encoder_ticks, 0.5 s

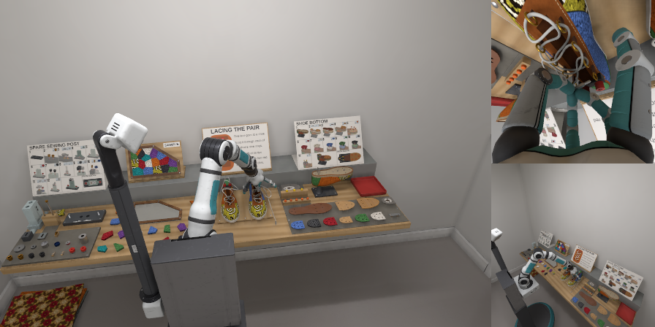R joints 27 28 105 -6 18 -17, 632 -303 140, 42 -26 -87, 90 -2 44, 1, tips 0 -10 132, 89 -29 145, 7 8 133, -4 3 134, -89 -29 145. Torso joints 692. Base. Camera -838 -131 1203, 85 -6 -53, -10 -99 -5
2358,2362,3243,1976,2250,1855,1,0,-10,132,89,-29,145,7,8,133,-4,3,134,-89,-29,145,692,0,0,2048

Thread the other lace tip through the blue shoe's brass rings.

2354,2371,3236,1968,2248,1867,0,0,-7,130,89,-29,145,3,5,130,-1,1,131,-89,-29,145,693,0,0,2048
